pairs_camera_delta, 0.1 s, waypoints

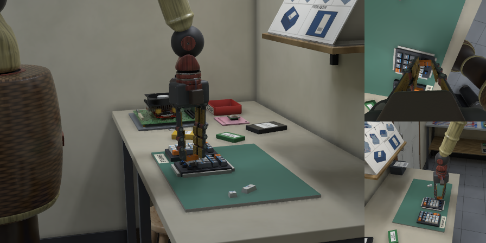R 22 74 1503, 3 97 23, -88 14 -46, 34. Base. Camera 483, -3 -97 -23

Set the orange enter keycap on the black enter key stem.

position x=-4 y=+6 z=-1 rotation rx=+0.5 ry=+15.1 rz=+3.6 grip=-2 | base forward=+1 left=+0 turn_left=+0.0
